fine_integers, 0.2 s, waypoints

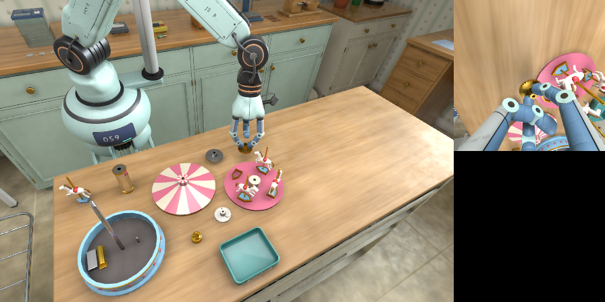R 412 353 62, 20 -9 -98, 87 -45 22, 20, tips 0 28 101, 12 6 147, -12 5 147. Base. Camera 842 59 548, -62 33 -71, 45 89 3
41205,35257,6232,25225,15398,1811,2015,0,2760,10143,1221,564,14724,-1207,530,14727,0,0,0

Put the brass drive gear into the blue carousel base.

43353,30170,6632,25950,14032,1665,534,0,2752,10150,713,419,14535,-683,417,14536,-4,16,0
